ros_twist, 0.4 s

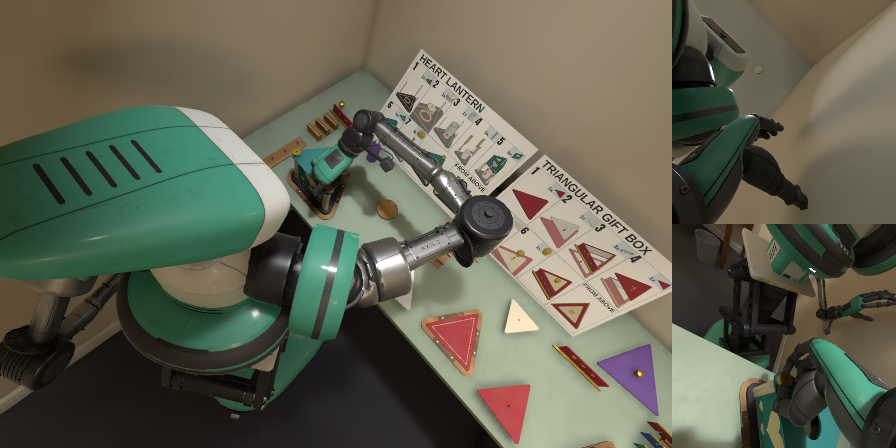R 345 -158 131, 0 -1 -100, -73 68 0, 9, tips 16 30 107, 18 63 109, 6 45 63, -10 43 56, -22 42 51. L 223 304 240, 53 65 54, 3 62 -78, 96, tips 15 12 123, 21 -106 124, 4 -106 125, -13 -107 122, -28 -104 102. Base. Camera -99 -195 945, 40 0 -92, 22 -97 10

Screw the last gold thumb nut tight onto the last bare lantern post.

right_twist: {linear: {x: 0.002, y: -0.002, z: 0.000}, angular: {x: 0.01, y: -0.02, z: -0.16}}
right_gripper: {position: 0.000}
right_thumb: {thumb_x: 0.000, thumb_y: 0.000, thumb_z: 0.000}
right_index: {index_x: 0.000, index_y: 0.000, index_z: 0.000}
right_middle: {middle_x: 0.000, middle_y: 0.000, middle_z: 0.000}
right_ring: {ring_x: 0.000, ring_y: 0.000, ring_z: 0.000}
right_little: {little_x: 0.000, little_y: 0.000, little_z: 0.000}
left_twist: {linear: {x: 0.000, y: 0.000, z: 0.000}, angular: {x: 0.00, y: 0.00, z: 0.00}}
left_gripper: {position: 0.096}
left_thumb: {thumb_x: 0.000, thumb_y: 0.000, thumb_z: 0.000}
left_index: {index_x: 0.000, index_y: 0.000, index_z: 0.000}
left_middle: {middle_x: 0.000, middle_y: 0.000, middle_z: 0.000}
left_ring: {ring_x: 0.000, ring_y: 0.000, ring_z: 0.000}
left_little: {little_x: 0.000, little_y: 0.000, little_z: 0.000}
cmd_vel: {linear: {x: 0.000, y: 0.000}, angular: {z: 0.000}}
